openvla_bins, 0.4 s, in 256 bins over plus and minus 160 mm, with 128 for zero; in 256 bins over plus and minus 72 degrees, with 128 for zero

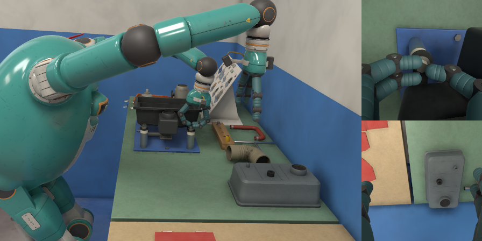R 177 -35 988, -7 95 32, -8 -32 94, 126, tips 0 -75 146, 12 74 147, -12 74 147. L 41 24 1429, -23 91 33, -97 -18 -16, 4, tips 0 13 130, 12 -8 130, -12 -7 130. Base. Camera 572, 7 -94 -32

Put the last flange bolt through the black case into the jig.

128 128 128 128 128 128 255 128 128 128 128 128 128 128 128 128 128 128 128 128 128 128 33 128 130 127 128 123 128 128 123 128 128 128 128
